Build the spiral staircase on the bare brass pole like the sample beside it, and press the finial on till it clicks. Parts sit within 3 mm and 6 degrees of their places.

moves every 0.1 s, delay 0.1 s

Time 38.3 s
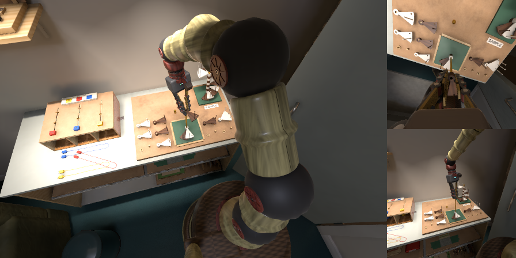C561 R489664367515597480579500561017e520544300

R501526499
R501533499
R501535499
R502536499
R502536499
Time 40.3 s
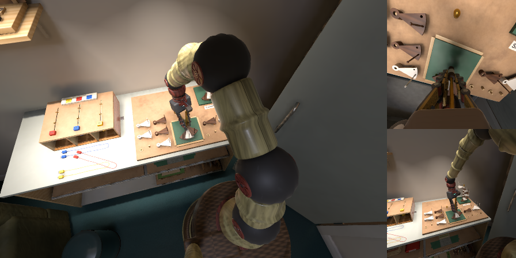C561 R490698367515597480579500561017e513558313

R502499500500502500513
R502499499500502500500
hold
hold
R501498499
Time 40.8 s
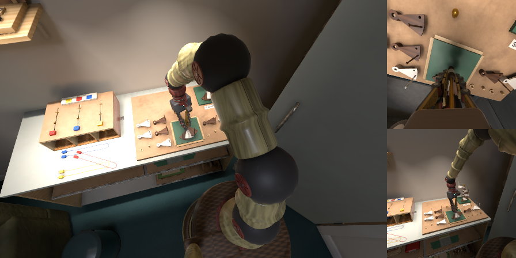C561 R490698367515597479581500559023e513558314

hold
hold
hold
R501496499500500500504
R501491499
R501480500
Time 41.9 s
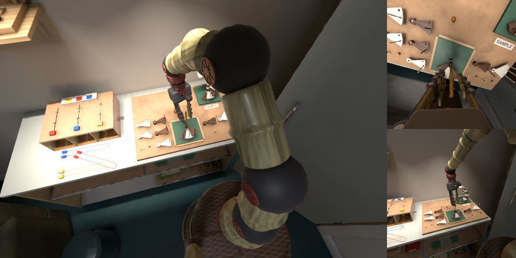C561 R489674367515597480581500559034e519547303

R493450494500511501500
R488460490501520502500
R481474485503530502500
R475485481505537502500
R472493479505541501500
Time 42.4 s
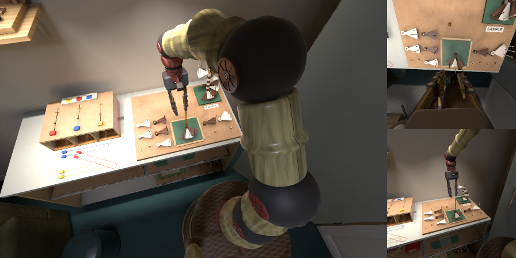C561 R481656361504598481598500521034e523540291

R471498479505542501500
R471505479505543500500
R471513478506543499500
R471527478505543498500
R471540478505543498500
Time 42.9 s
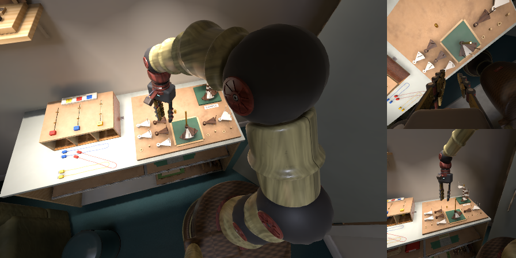C561 R465662351496600493584500446034e521538284

R472550480504541497500e472512511
R475552482503536497500e467516515
R482547486502527498500e470518515
R490538490501518499500e476517513
R496522495501509500500e486511511
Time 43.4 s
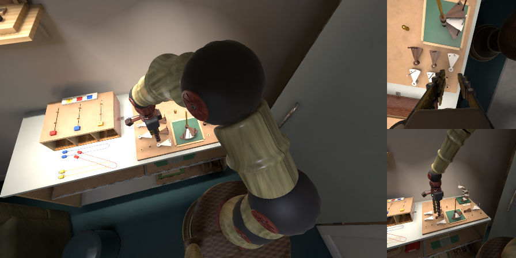C561 R454689342501600500540499408034e509546289

R500510498e492507507
R501502499e496504505
Re497503504
hold
hold
hold
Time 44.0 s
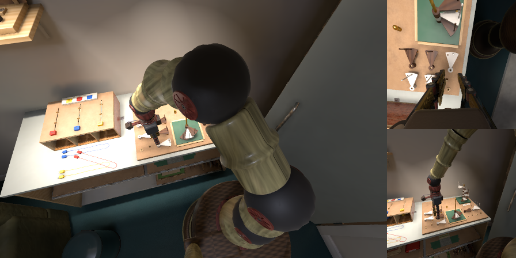C561 R453690342500600500539500408034e507547290

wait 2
R501501499
R501506500500501500500
R500514500
R500521501
R500527500
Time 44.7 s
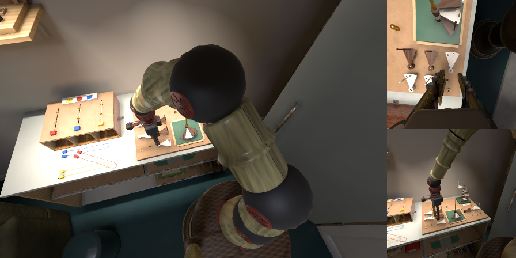C561 R453697343500600500538500408034e504550293

R501528500
R502524499
R502517499
R501510499
R501505499
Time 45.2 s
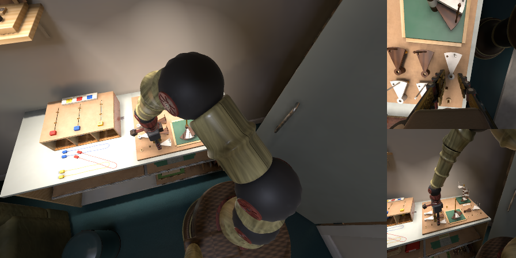C561 R453708342500600500538500408034e499556297

hold
hold
R501499499500500500466
hold
hold
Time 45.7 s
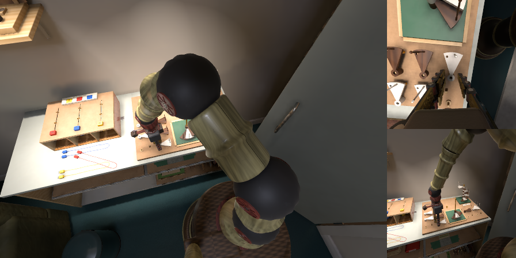C561 R453709343500600500538500408034e498556298

hold
hold
hold
hold
hold
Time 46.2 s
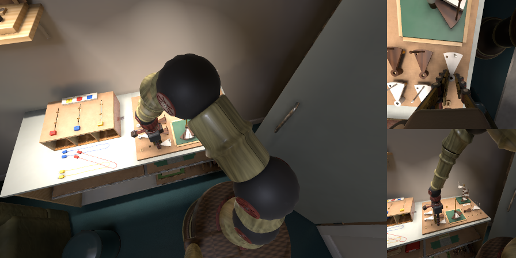C561 R453709343500600500538500408018e498556298

hold
hold
hold
hold
R501496499
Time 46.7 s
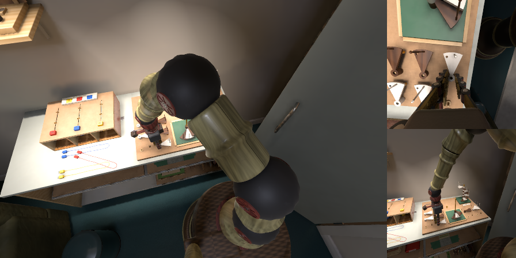C561 R453709343500600500538500408017e499556298

R501493499
R501486499
R502478499
R503467500
R506458503500502500500
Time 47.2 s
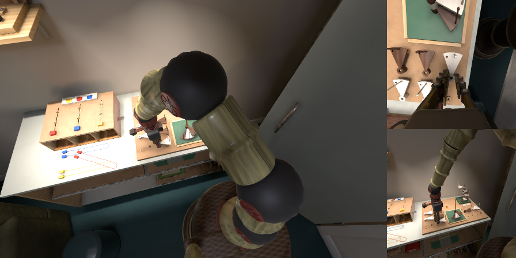C561 R453701343500600500538500408017e503552294

R513453507500505500500
R521451511500507500500
R529450517500511500500
R536450521500514499500
R541450524500515499500
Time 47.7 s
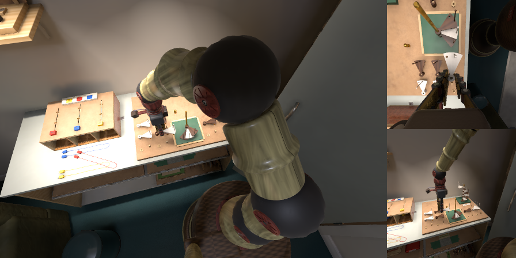C561 R464676350499600501523501403017e517541286

R543450525500516499500
R543453525500516499500
R541457524500515499500
R536466521500514499500
R530475517500511499500
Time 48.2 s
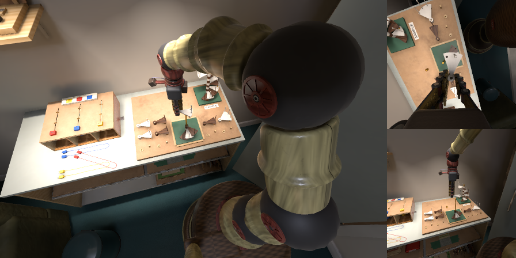C561 R484653363499600500496500400017e529535281

R521486512500508499500
R513494507500505499500
R507502502
R503504500
hold
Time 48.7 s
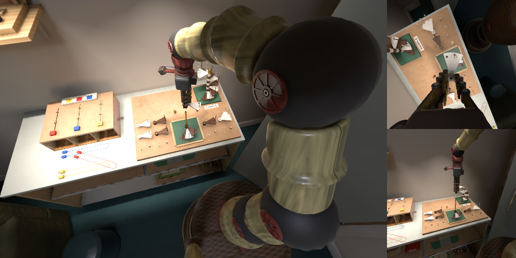C561 R491651366500600500488500401017e531535281

hold
hold
hold
R501499499
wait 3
R501501499
R501504500
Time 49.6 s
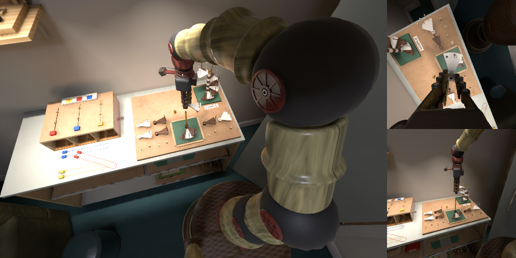C561 R490652366500600500488500401017e530535282

R500510500
R499513500501500501500
R499514499
R500512499
R501509499500501500500
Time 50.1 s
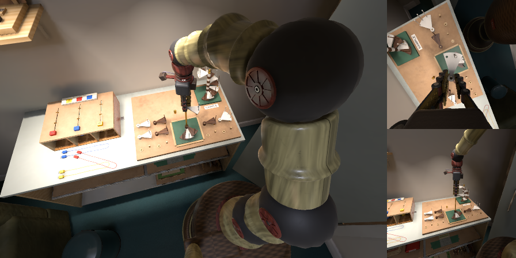C561 R490659367500600501488501401017e529536284

R501505499
R501503499
R501502499
R501502499
R501502499
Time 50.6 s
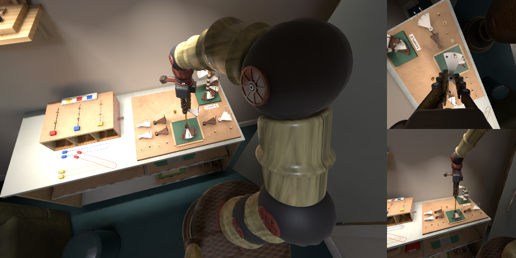C561 R489662367500600501487501401017e528537285

R501503499
R501504499
R501507499
R501513500
R501521500
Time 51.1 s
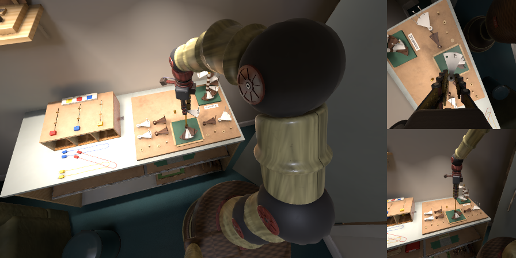C561 R489667367500600500487500401017e527538288

R501530499
R502538499
R502540499
R501539499
R501534498
